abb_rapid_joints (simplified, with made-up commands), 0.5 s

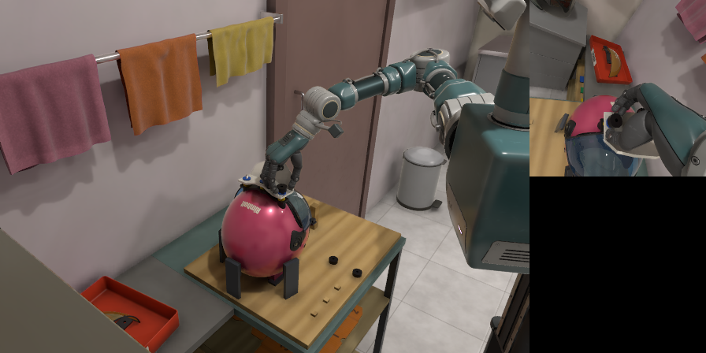R joints -15 92 6 126 82 -45 6, 431 -269 1087, 0 0 -100, 85 53 1, 32, tips 15 24 124, 23 70 125, 7 71 125, -10 41 63, -22 39 58. Torso joints 822. Base. Camera 330 646 1639, 14 -86 -50, -99 -16 0
MoveAbsJ [-14.7,91.6,5.9,125.8,82.5,-44.9,5.8], v10, fine, tool0;
g_MoveTo 32.0;
Set_thumb [15.4,23.6,124.3];
Set_index [23.4,70.5,125.1];
Set_middle [6.6,70.8,125.5];
Set_ring [-10.2,41.1,62.6];
Set_little [-21.9,39.3,58.1];
Set_torso [822.5];
Set_base [0.0,0.0,0.0];

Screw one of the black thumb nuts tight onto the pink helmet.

MoveAbsJ [-40.9,106.1,25.6,108.7,132.8,-50.8,-68.8], v300, fine, tool0;
g_MoveTo 31.8;
Set_thumb [15.6,23.5,124.3];
Set_index [23.8,70.2,125.1];
Set_middle [6.5,70.9,125.4];
Set_ring [-10.2,41.1,65.2];
Set_little [-21.5,39.2,58.6];
Set_torso [821.1];
Set_base [0.1,0.0,0.0];
